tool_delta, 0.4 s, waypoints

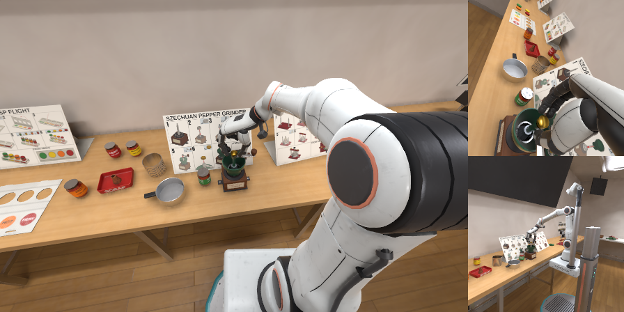R 0 535 503, 1 100 0, -94 1 33, 35, tips 21 38 177, 34 94 178, 9 95 178, -14 57 94, -30 55 84. Base. Head -1 48. Camera 1550, 0 74 67, 100 0 0

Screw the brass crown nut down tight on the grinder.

R500501501500501410501t500500500i500500500m500500500r500500500l500500500 B500500500
